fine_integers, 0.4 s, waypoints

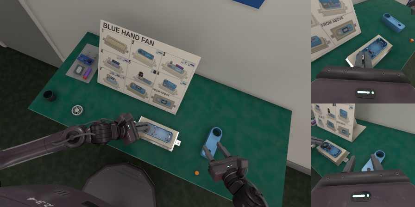R 414 -292 118, 67 47 -57, 58 -82 0, 48. L 404 -19 66, 55 -56 -62, -71 -70 0, 5. Base. Camera 227 -87 776, 38 9 -92, 38 -92 6
41401,-29217,11839,-24394,-7688,-12747,4755,40408,-1853,6601,23585,-9885,11448,545,0,0,0

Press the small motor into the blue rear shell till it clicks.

41412,-29217,11836,-24392,-7688,-12749,4755,40132,-1564,5121,23587,-9887,11447,773,0,3,0
